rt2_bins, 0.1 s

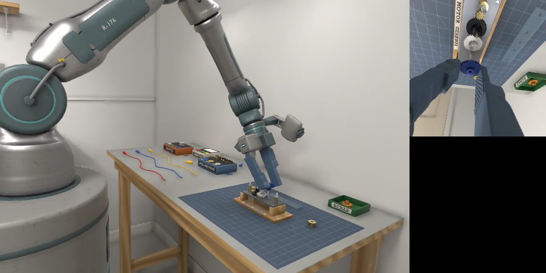R 607 -108 87, 14 -45 -88, 99 3 15, 29. Base. Camera 35 -644 344, 52 84 -17, 85 -52 4

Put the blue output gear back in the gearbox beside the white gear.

0 128 127 127 128 128 128 254 128 128 128
